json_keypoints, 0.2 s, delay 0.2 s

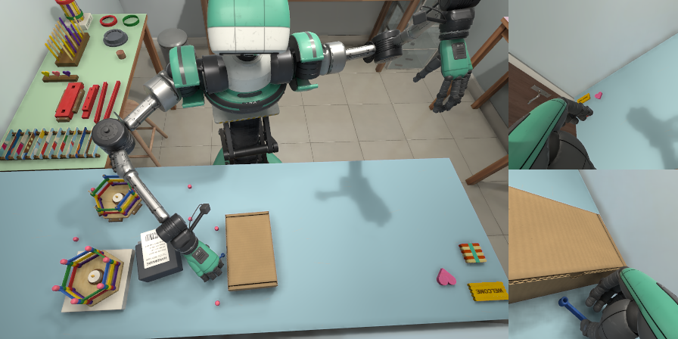R 621 -223 39, 0 0 -100, 79 61 0, 17, tips 15 30 125, 21 63 125, 4 63 126, -12 63 121, -28 65 109. L 359 458 400, 1 0 -100, -100 0 -1, 96, tips 15 12 123, 21 -106 124, 4 -106 125, -13 -107 122, -28 -104 102. Base. Camera 780 -130 912, -47 11 -88, 20 98 1
{"right": {"points": [621.6, -223.1, 159.1, 606.2, -234.4, 39.2, 635.8, -211.6, 39.1], "thumb": [14.9, 30.4, 124.8], "index": [20.9, 62.7, 125.2], "middle": [4.2, 62.9, 125.5], "ring": [-12.1, 62.8, 121.0], "little": [-28.1, 65.2, 108.8]}, "left": {"points": [358.1, 457.9, 520.1, 301.4, 457.7, 399.5, 417.4, 457.6, 400.7], "thumb": [15.1, 12.0, 123.1], "index": [21.1, -105.7, 124.2], "middle": [4.0, -106.2, 125.3], "ring": [-12.5, -106.9, 121.6], "little": [-28.1, -104.4, 102.2]}, "base": [0.0, 0.0, 0.000]}

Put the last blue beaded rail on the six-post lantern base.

{"right": {"points": [621.4, -223.2, 155.7, 606.6, -234.3, 35.8, 635.3, -212.0, 35.7], "thumb": [14.8, 32.0, 124.8], "index": [20.9, 61.7, 125.7], "middle": [4.3, 61.3, 125.5], "ring": [-12.0, 62.1, 120.8], "little": [-27.5, 64.1, 108.8]}, "left": {"points": [358.2, 458.2, 519.7, 301.5, 458.0, 399.1, 417.5, 457.9, 400.3]}, "base": [0.0, 0.1, 0.000]}
